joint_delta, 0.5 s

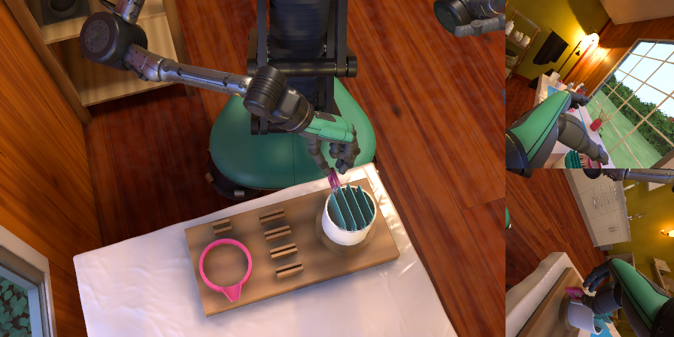R joints 56 35 -59 112 68 -59 -57, 465 38 861, 49 16 -86, -33 95 -1, 10, tips 15 33 125, 23 59 126, 6 58 126, -10 43 56, -22 42 51. L joints 11 21 31 142 74 -66 59, 439 217 1142, 35 -93 -13, -93 -33 -17, 96, tips 15 12 123, 21 -106 124, 4 -106 125, -13 -107 122, -28 -104 102. Torso joints 215. Camera 880 -88 1716, -44 -3 -90, 0 100 -3

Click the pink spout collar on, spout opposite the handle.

R503579561524558466549560t500468500i500532500m501533499r500498509l501498506
